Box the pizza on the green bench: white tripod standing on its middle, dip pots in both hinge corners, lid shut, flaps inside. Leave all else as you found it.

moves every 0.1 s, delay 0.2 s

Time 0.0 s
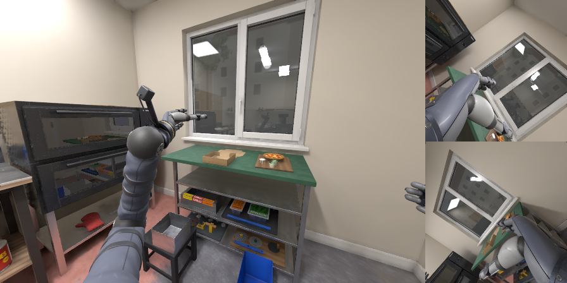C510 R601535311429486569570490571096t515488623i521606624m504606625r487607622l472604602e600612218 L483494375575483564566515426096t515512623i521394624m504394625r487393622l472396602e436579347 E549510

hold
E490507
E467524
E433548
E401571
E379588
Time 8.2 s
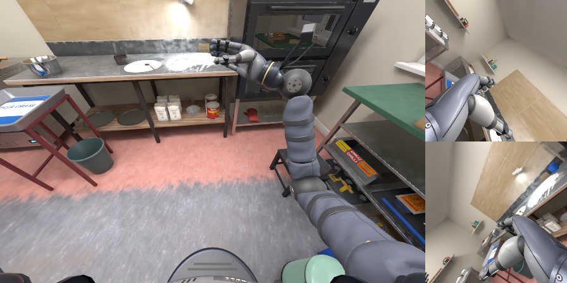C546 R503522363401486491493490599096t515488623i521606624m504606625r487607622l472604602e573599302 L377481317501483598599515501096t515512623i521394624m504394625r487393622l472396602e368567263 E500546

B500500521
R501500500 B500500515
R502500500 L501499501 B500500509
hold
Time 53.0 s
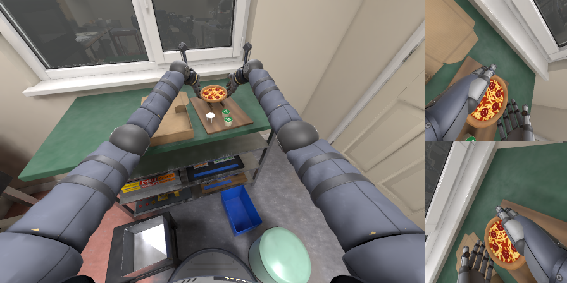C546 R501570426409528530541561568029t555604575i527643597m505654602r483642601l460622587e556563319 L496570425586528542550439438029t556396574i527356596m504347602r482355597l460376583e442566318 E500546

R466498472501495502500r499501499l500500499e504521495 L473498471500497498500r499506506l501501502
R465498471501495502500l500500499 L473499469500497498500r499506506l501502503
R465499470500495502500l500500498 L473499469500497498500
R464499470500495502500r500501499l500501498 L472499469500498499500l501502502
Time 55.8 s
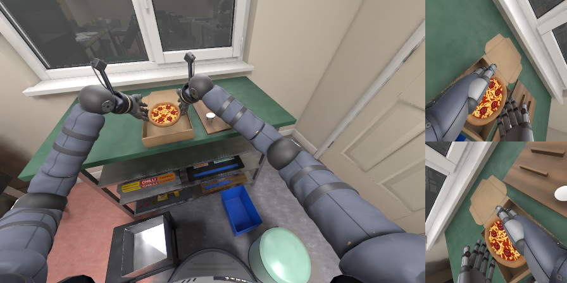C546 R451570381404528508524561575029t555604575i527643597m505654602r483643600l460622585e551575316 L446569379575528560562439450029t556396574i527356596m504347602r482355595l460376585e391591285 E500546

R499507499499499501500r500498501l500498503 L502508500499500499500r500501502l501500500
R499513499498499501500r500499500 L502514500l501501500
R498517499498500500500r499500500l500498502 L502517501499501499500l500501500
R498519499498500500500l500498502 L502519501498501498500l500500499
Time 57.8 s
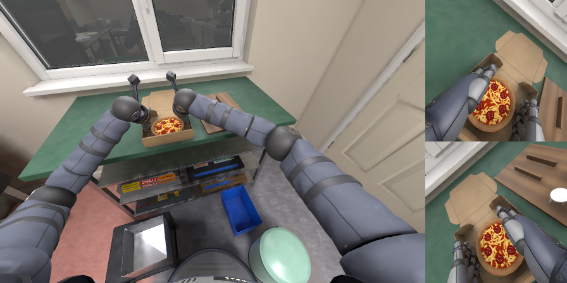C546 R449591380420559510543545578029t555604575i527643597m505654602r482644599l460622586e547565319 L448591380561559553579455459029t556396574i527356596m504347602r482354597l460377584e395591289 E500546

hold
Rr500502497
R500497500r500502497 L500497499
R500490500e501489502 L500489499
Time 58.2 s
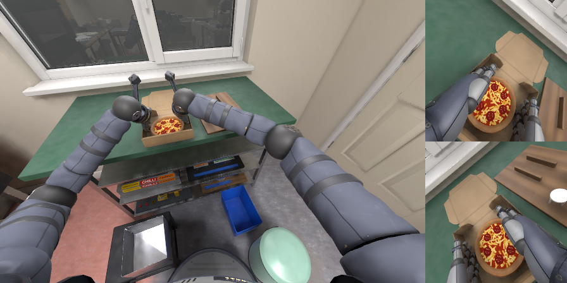C546 R449591380420559510543545578029t555604575i527643597m505654602r483643601l460623585e547564319 L448590380561559553579455459029t556396574i527356596m504347602r482354597l460377585e395591289 E500546

R501483499e503478504 L500479500
R502478499e503474504 L500472501500500499500
R502473501499500501500e502472503 L498468502501502499500
R502465504500499502500e502473502 L494467502503505501500
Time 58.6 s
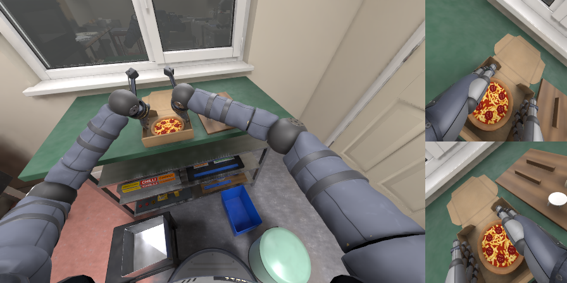C546 R449585380420559511543545578029t555604575i527643597m505654602r483642601l460623585e548557320 L448583380561558553579455459029t556396574i527356596m504347602r482354597l460377585e395587292 E500546

R504466505501496500500e504478501 L491472501504508504500e496491502
R507479504504493496500 L490485500504510508500e489488497
R510492503506490492500 L491496499504512511500
R510499503507489491500 L490500499504512512500
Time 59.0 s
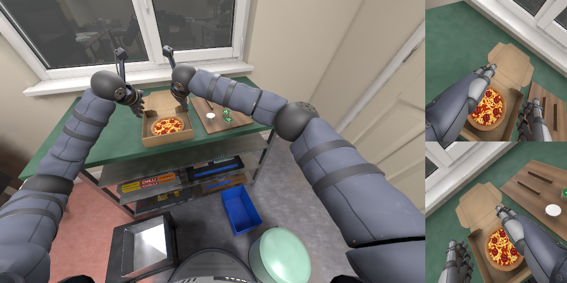C546 R451572382420559507539543582029t555604575i527643597m505654602r483642601l460623585e550547320 L445572380563560549577462448029t556396574i527356596m504347602r482354597l460377585e393582293 E500546

R510500503507490491500 L491501499504512512500
R509500502507490490500 L491501499505513512500
R509499502507490490500 L491500498505513512500
R509500502506490491500 L491500498504512512500
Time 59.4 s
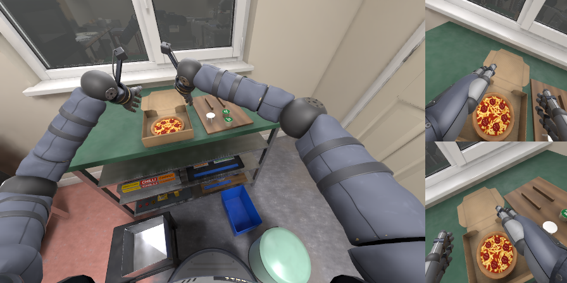C546 R456572383428570502530528591029t555604575i527643597m505654602r483642601l460623585e552545320 L440572380560568542570480432029t556396574i527356596m504347602r482354597l460377585e387579289 E500546

R510500502506489491500 L491500499504512511500
R510500502507489490500 L491500499504512511500
R509500502507490490500 L491500498504512512500
R508500502507490491500 L491500498505512512500
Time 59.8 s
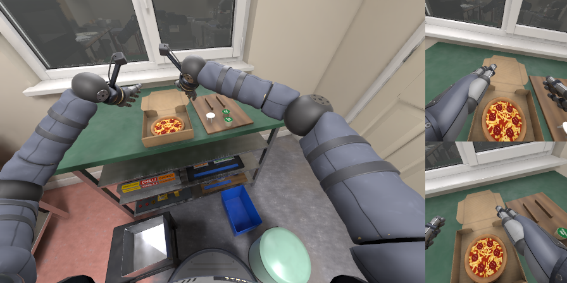C546 R460572384439580499518515597029t555604575i527643597m505654602r483642601l460623585e555544320 L436573379555576535558496419029t556396574i527356596m504347602r482354597l460377585e383577285 E500546

R509500502507490491500 L491500498505512512500
R510500501507490491500 L492500499504512512500
R509500501507490491500 L492500499504512512500
R509500501507490490500e505492499 L491500498505512512500
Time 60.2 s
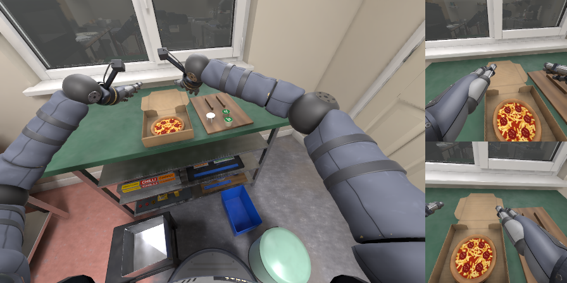C546 R465573385451587499504503600029t555604575i527643597m505654602r483642601l460623585e557542320 L432573378546583531542511410029t556396574i527356596m504347602r482354597l460377585e379575282 E500546

R509500502507490490500 L491501498505513511500
R509499501506489491500 L491500498504513511500
R509500501506489491500 L492500498504512512500
R509500502507490491500 L492500498504512512500
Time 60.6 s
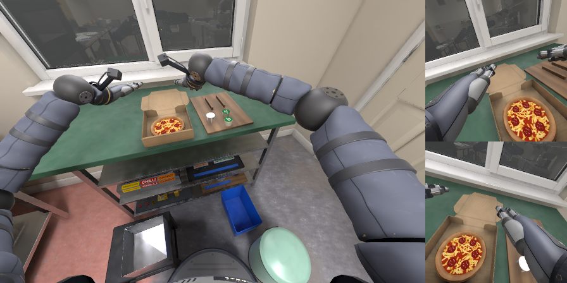C546 R469573385465594502488493599029t555604575i527643597m505654602r483642601l460623585e560540320 L428573377536589529520523405029t556396574i527356596m504347602r482354597l460377585e377573278 E500546

R509500501507490491500 L492500498504512512500
R509501501507490490500 L491500498505512512500
R509501501507490490500 L492501498505512512500
R509501501507490491500 L492501497504512512500
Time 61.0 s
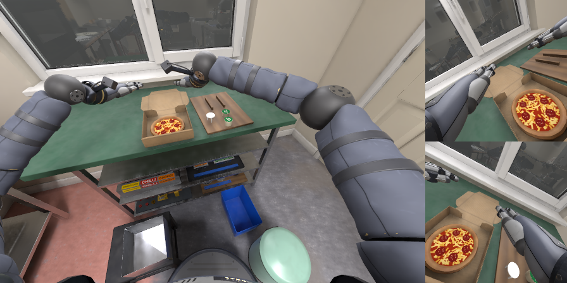C546 R473573386478597508471486595029t555604575i527643597m505654602r483642601l460623585e562539320 L423573376525592530497531405029t556396574i527356596m504347602r482354597l460377585e374570275 E500546

R509501501507490491500 L492501497504513512500
R509501501506489491500 L492501498504513511500
R509501501506489490500 L491501498504512511500
R509501501507490490500e506494498 L491501498505512512500e496493494
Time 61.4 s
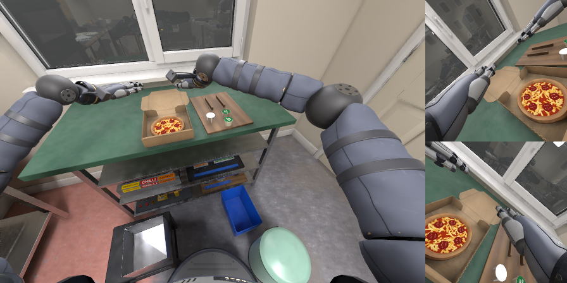C546 R478574387490598515454482587029t555604575i527643597m505654602r483642601l460623585e565538319 L419574375514594532473534410029t556396574i527356596m504347602r482354597l460377585e372569273 E500546

R509500500507490491500e508493498 L492501498505512512500
R510500500507490491500 L491500497504512512500
R510501501507490491500 L492501497504512512500
R509502501506490491500 L492501498504513512500
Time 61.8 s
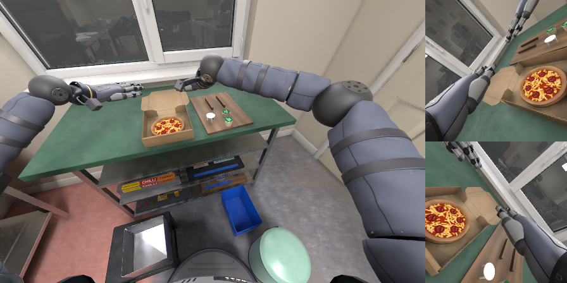C546 R483574388502596527436481575029t555604575i527643597m505654602r483642601l460623585e568536319 L414575375502593537449533421029t556396574i527356596m504347602r482354597l460377585e371567271 E500546

R509502501506490490500 L491502497504513512500
R509501500507489490500 L491501497505512512500
R509501500507489491500 L491501497505512512500
R510501501507490491500 L491501497504512512500
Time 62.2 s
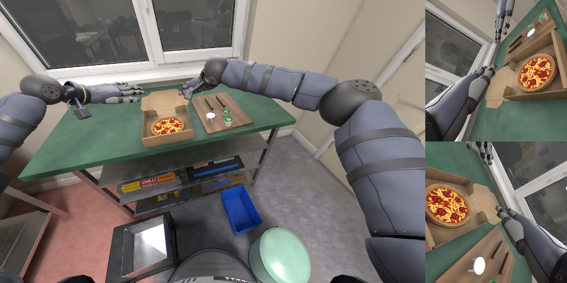C546 R487575389511592537423484561029t555604575i527643597m505654602r483642601l460623585e571535318 L410575374493589544429527435029t556396574i527356596m504347602r482354597l460377585e370566269 E500546

R510502501507490491500 L492502498504512512500
R510502501506490491500 L491502498504512512500
R510501500506490490500 L491501497504513512500
R509501500507490491500 L491501497504513512500
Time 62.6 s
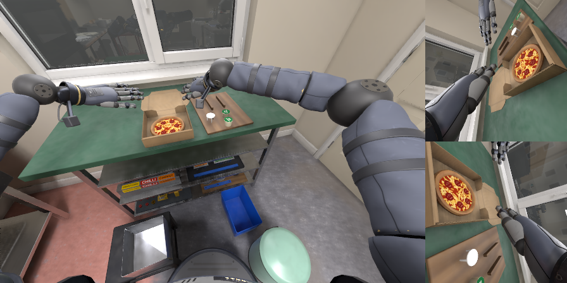C546 R492576390517586549412491547029t555604575i527643597m505654602r483642601l460623585e575535317 L406576373486584552414516451029t556396574i527356596m504347602r482354597l460377585e369565268 E500546

R509502500506491492500 L491502497504511511500
R509502501505492493500 L492501497504510510500
R506501501504494494500 L494501498503508508500
R504500500503496496500e503495498 L496501499502506505500
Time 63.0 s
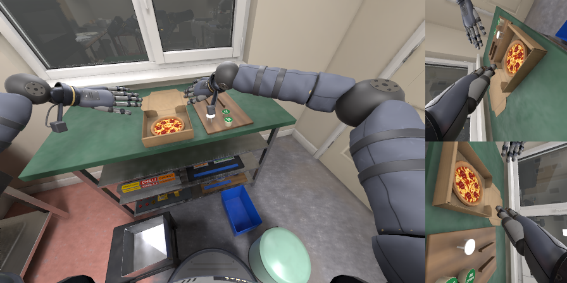C546 R496576390520579559406498534029t555604575i527643597m505654602r483642601l460623585e578534316 L402576372482578560406504467029t556396574i527356596m504347602r482354597l460377585e368565266 E500546

R503500500502497497500 L498500499501504503500
hold
L500499500500500501500
hold
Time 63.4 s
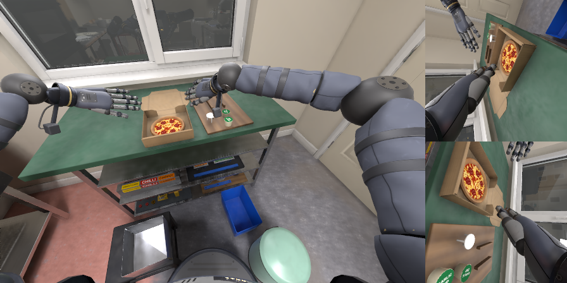C546 R497576390520576561405500531029t555604575i527643597m505654602r483642601l460623585e579533316 L401576372482577562404500471029t556396574i527356596m504347602r482354597l460377585e368564266 E500546

hold
Rt501499500i499499501
Rt516486508i497493508m499484513r499501499
Rt523459526i493485515m499441524r501464519l501485512
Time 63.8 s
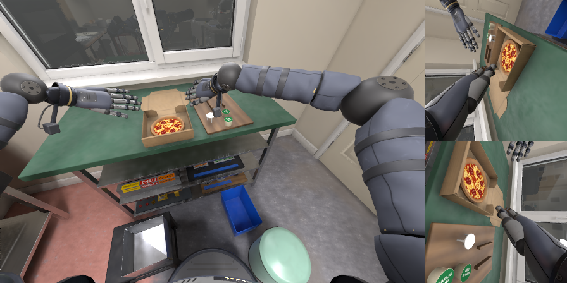C546 R497576390520576561405500531029t556603575i526643598m505653602r483642601l460623585e579533316 L401576372481577561404500471029t556396574i527356596m504347602r482354597l460377585e368564266 E500546

Rt507429542i490470522m500403499r505417509l508448518
Rt466411543i491469519m502411464r507404470l516422493
Rt444423526i495478512m503450450r506437448l516435465
Rt450451507l516471458
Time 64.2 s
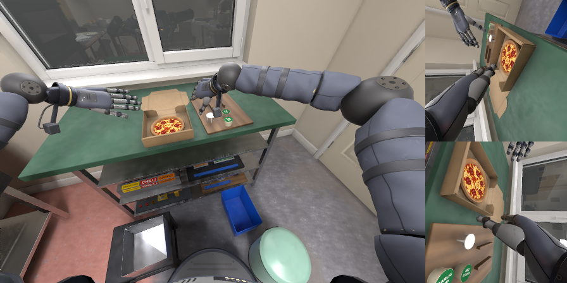C546 R497576390520576561405500531034t567538616i517616619m504557607r488560610l463568602e579533316 L401576372481577561404500471029t556396574i527356596m504347602r482354597l460377585e368564266 E500546

Rt476476497m500499490l507496479
Rt488491497m500500497r500500494l500499494
Rl500500497 Lt501501501i499501502
L500500500t515514508i496508508m499515513r500501501l500501501
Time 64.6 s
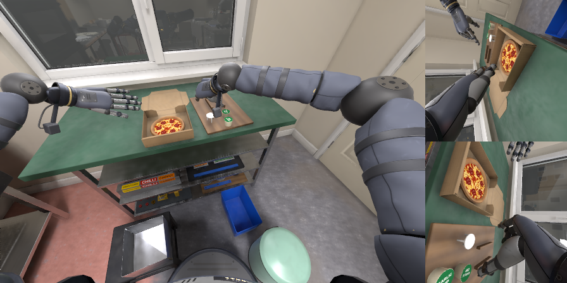C546 R497576390520576561405500531070t519489623i515604624m506544575r490540569l479539563e579533316 L401576372481577561404500471029t556396574i527356596m504347602r482354597l460377585e368564266 E500546

Lt522541526i492518517m499562524r501537522l501512510
Lt507570541i491526520m501599497r505585513l509554518
Lt467589543i492525517m502589462r507599473l517579492
Lt442579526i496522512m501547454r506566450l516566464
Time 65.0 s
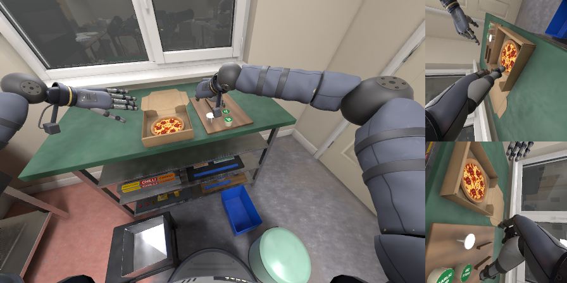C546 R497576390520577561405500531071t515488623i515604624m506544574r490540566l478539560e579533316 L401576372481577561404500471026t577432598i520372612m505410625r484395620l462395598e368564266 E500546

Lt453545509i498513506m500510473l515529459
Lt477524498m501501490
Lt489509497m500501495r500500494l501501494
Lt493505498r500499495l501500498
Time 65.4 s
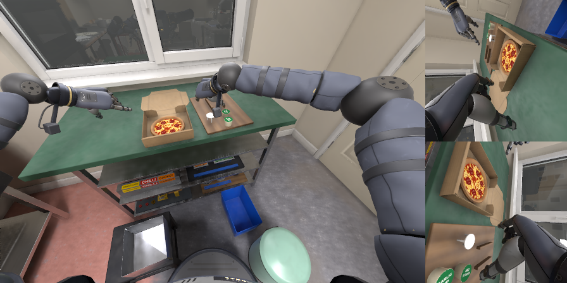C546 R497576390520576561405500531071t515488623i515604624m506544574r490540566l478539560e579533316 L401576372481577561404500471067t522507625i516394624m506455578r490461571l478461562e368564266 E500546

hold
hold
hold
hold
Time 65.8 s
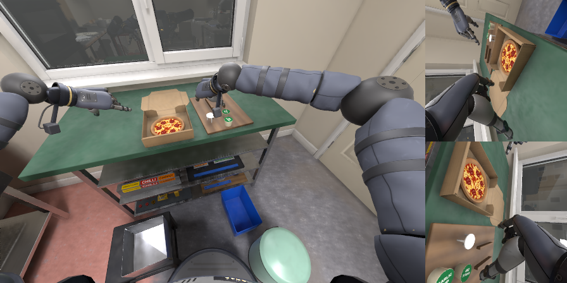C546 R497576390520577561405500531071t515488623i515604624m506544574r490540566l478539560e579533316 L401576372481577561404500471071t515512623i516394624m506457575r490460566l479461560e368564266 E500546

hold
hold
hold
hold
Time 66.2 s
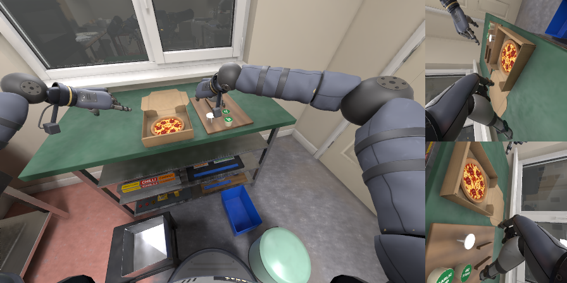C546 R497576390520577561405500531071t515488623i515604624m506544574r490540566l478539560e579533316 L401576372481577561404500471071t515512623i516394624m506457575r490460566l479461560e368564266 E500546

hold
hold
hold
hold
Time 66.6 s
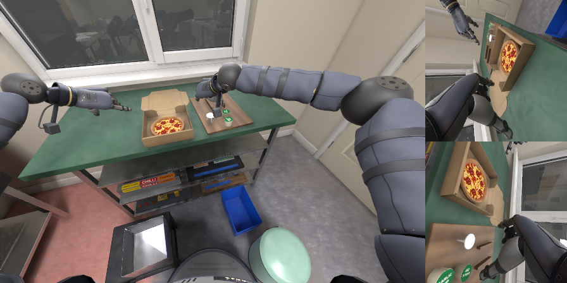C546 R497576390520577561405500531071t515488623i515604624m506544574r490540566l478539560e579533316 L401576372481577561404500471071t515512623i516394624m506457575r490460566l479461560e368564266 E500546

hold
hold
R500507499t500511502i500495501
R500514499t500518502i500488501
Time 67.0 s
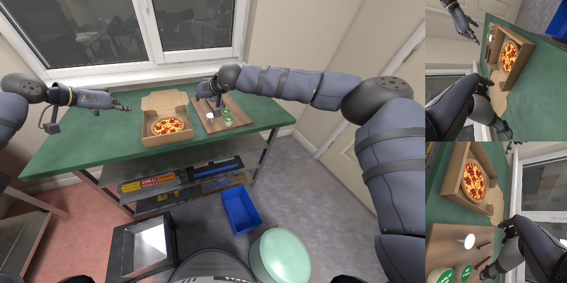C546 R496576390520576561405500531070t515488623i515604624m506544574r490540566l478539560e579533316 L401576372481577561404500471071t515512623i516394624m506457575r490460566l479461560e368564266 E500546

R500519500t500516501i500488500
R500521500t500511500
R500519500i500491499
R500513500t500504500i500494500
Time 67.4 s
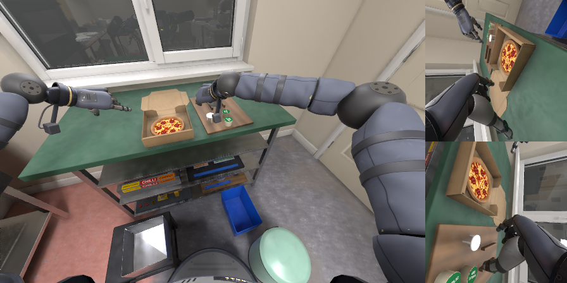C546 R496584390520577561405500531046t515506625i515590625m506544574r490540566l478539560e579537316 L401576372481577561404500471071t515512623i516394624m506457575r490460566l479461560e368564266 E500546

Rt500504500i500496501
R500501499t500511499i500493500m500500498r500501498l501500498
Rt500501500i500497500m501500500r500501500l501500500
Rt500505500i500492500m500500499r500500499l500500499
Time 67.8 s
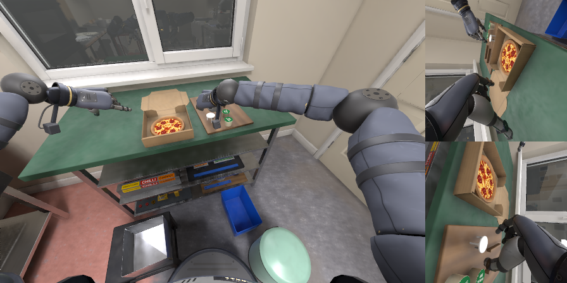C546 R496587390520576561405500531036t515512624i515583626m506544574r490540566l479539559e579539317 L401576372481577561404500471071t515512623i516394624m506457575r490460566l479461560e368564266 E500546

R501501501t500496500i500502500m500500501r500500501l500500501
R501505502t500498500
R501510503
R501513504
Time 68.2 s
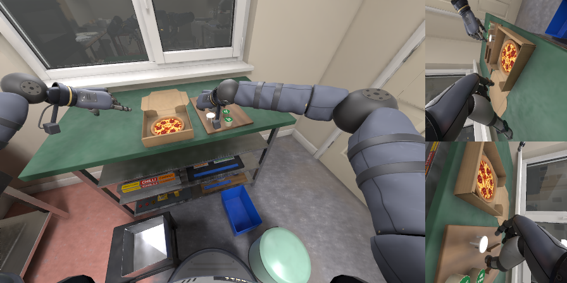C546 R497588391520576561405500531035t515512624i515581625m506544574r490540566l479539559e579540317 L401576372481577561404500471071t515512623i516394624m506457575r490460566l479461560e368564266 E500546

R502515504
R501513504
R501510503e498504501
Re499498500
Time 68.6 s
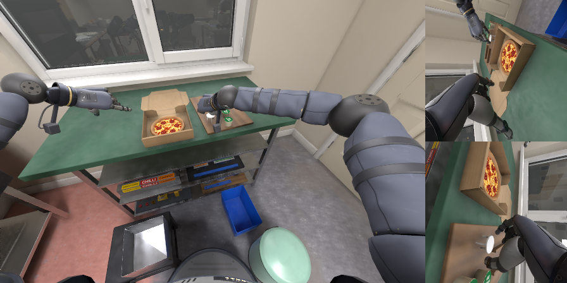C546 R497594392520577561405500531036t515512624i515582625m506544574r490540566l479539560e579543317 L401576372481577561404500471071t515512623i516394624m506457575r490460566l479461560e368564266 E500546

hold
hold
Rt500505500i500496500
Ri500489500
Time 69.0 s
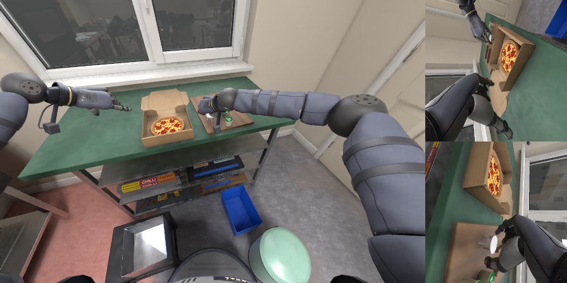C546 R497595393520576561405500531036t515512624i515582625m506544574r490540566l479539560e578543317 L401576372481577561404500471071t515512623i516394624m506457575r490460566l479461560e369564266 E500546

Rt500505500
Rt500504500i500495500
Rt500504500i500498500
hold
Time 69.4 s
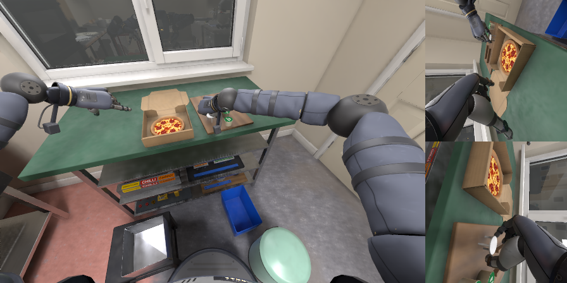C546 R497595393520576561405500531026t515517624i515573625m506544574r490540566l479539560e578543317 L401576372481577561404500471071t515512623i516394624m506457575r490460566l479461560e368564266 E500546

Rt500499500i500499500
Rt500503499i500495499m500500499r500500499l500500499
Rt500505499i500493499m500500497r500500497l500500497
Rt500506499
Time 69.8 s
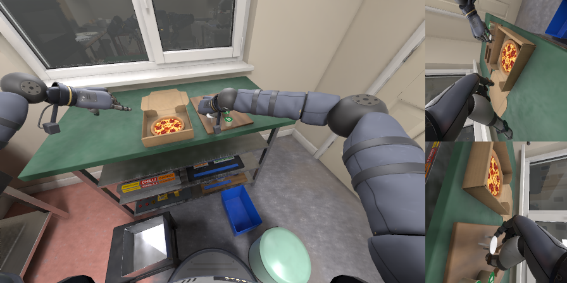C546 R497595393520576561405500531025t515518624i515573625m506544574r490540566l479539560e578543317 L401576372481577561404500471071t515512623i516394624m506457575r490460566l479461560e368564266 E500546

Rm500500497r500500497
Rm500500497r500500497l501501498
Rm500500497l501501498
R500499500m500500497r500501497l500501498
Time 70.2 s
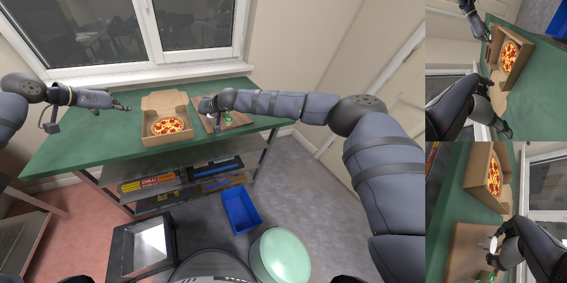C546 R497595393520577561405500531024t515519624i515571625m506544570r490540562l479540556e578543317 L401576372481577561404500471071t515512623i516394624m506457575r490460566l479461560e368564266 E500546

R500492500
R499482499
R496470498
R490464498500501501500
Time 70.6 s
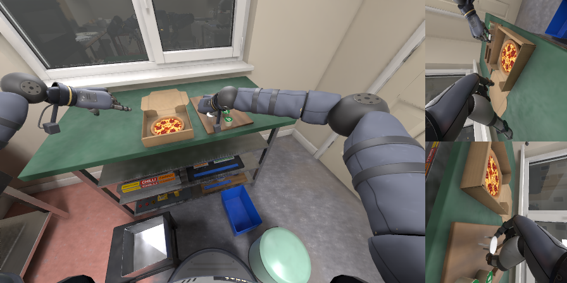C546 R497590392520577561405500531024t515519624i515571625m506544567r490541559l478541554e578541317 L401576372481577561404500471071t515512623i516394624m506457575r490460566l479461560e368564266 E500546

R474475494
R458490490e467493506
R450498489e459495506
R450499490e458498504
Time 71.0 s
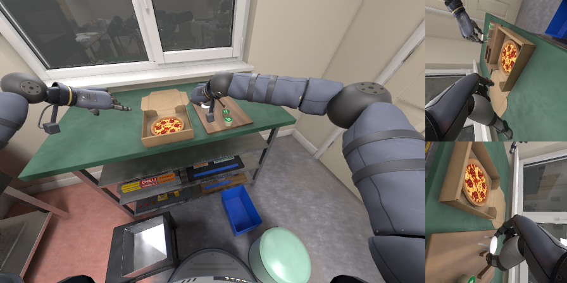C546 R483581389520577561405499532024t515519624i515571625m506544567r490541559l478541554e570536318 L401576372481577561404500471071t515512623i516394624m506457575r490460566l479461560e368564266 E500546

R451500489e457500502
R452500488e457502500
R452500489e458514499
R454501490e459525498
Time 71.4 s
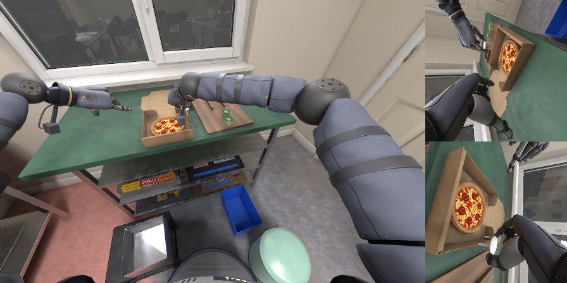C546 R464581385520577561405500532024t515519624i515571625m506544567r490541559l478541554e551536319 L401576372481577561404500471071t515512623i516394624m506457575r490460566l479461560e368564266 E500546

R463506491e466519496
R473512494e474512495
R486519497
R496524498
